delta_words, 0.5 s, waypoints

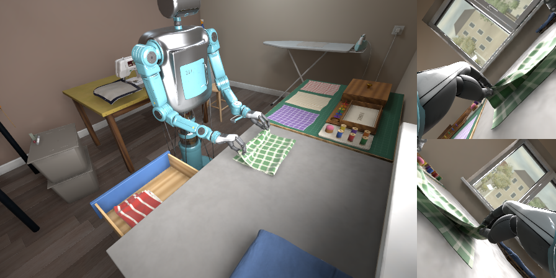R 120 629 751, 57 69 -44, 62 -71 -32, 0, tips 18 45 122, 23 59 125, 5 57 125. L 281 629 954, 57 69 -44, -45 71 54, 0, tips 17 -47 123, 22 -60 126, 5 -56 123. Base. Camera 1461, -4 58 81, 100 7 0

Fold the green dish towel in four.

R right 0t503533480i497476488m500486492 L right 1t504465477i497530485m500509495 B500500500
